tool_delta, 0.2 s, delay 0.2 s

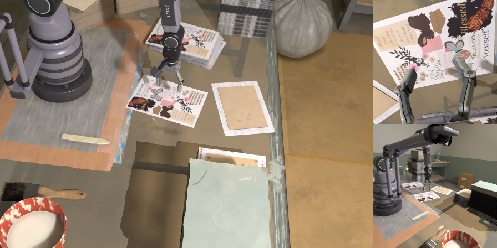R 26 1019 1008, -1 100 0, -95 -1 30, 59. Camera 1094, 6 77 64, 100 -8 0

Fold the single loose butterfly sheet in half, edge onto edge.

R497501551500500501500
